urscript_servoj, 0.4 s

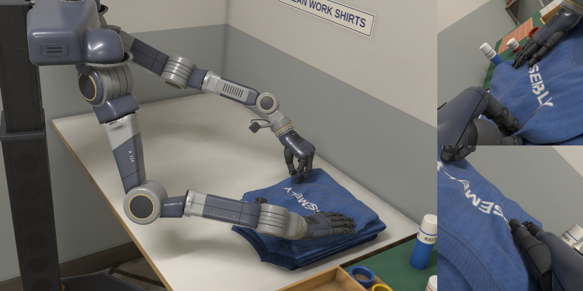R joints 58 33 -36 58 69 -47 -63, 597 -426 820, 37 8 -92, 90 20 38, 30, tips 56 104 75, 27 143 97, 4 153 102, -18 145 98, -39 123 85. L joints -22 69 -56 20 79 -38 -38, 630 -213 892, 9 -16 -98, -48 86 -19, 0, tips 15 -35 125, 25 -49 125, 6 -50 127, -10 -43 56, -22 -42 51. Torso joints 608. Base. Camera -52 -1373 1692, 30 83 -47, 95 -31 7
servoj([1.0092, 0.5791, -0.6198, 1.0196, 1.1994, -0.8183, -1.0988]) # right
rq_move(176) # right
set_thumb([0.056, 0.104, 0.075]) # right
set_index([0.027, 0.143, 0.097]) # right
set_middle([0.004, 0.153, 0.102]) # right
set_ring([-0.018, 0.145, 0.098]) # right
set_little([-0.039, 0.123, 0.085]) # right
servoj([-0.3785, 1.2073, -0.9846, 0.3445, 1.3850, -0.6666, -0.6587]) # left
rq_move(255) # left
set_thumb([0.015, -0.035, 0.125]) # left
set_index([0.025, -0.049, 0.125]) # left
set_middle([0.006, -0.050, 0.127]) # left
set_ring([-0.010, -0.043, 0.056]) # left
set_little([-0.022, -0.042, 0.051]) # left
set_torso([0.608])
set_base([0.000, 0.000, 0.0000])

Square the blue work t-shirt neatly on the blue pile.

servoj([1.0029, 0.5897, -0.6289, 1.0070, 1.1759, -0.8250, -1.0748]) # right
rq_move(216) # right
set_index([0.028, 0.138, 0.102]) # right
set_middle([0.004, 0.150, 0.105]) # right
set_ring([-0.018, 0.143, 0.099]) # right
servoj([-0.3255, 1.1797, -1.0123, 0.4235, 1.3873, -0.6565, -0.6393]) # left
set_thumb([0.020, -0.078, 0.103]) # left
set_index([0.017, -0.029, 0.115]) # left
set_middle([0.004, -0.028, 0.113]) # left
set_ring([-0.010, -0.043, 0.055]) # left
set_little([-0.021, -0.042, 0.051]) # left
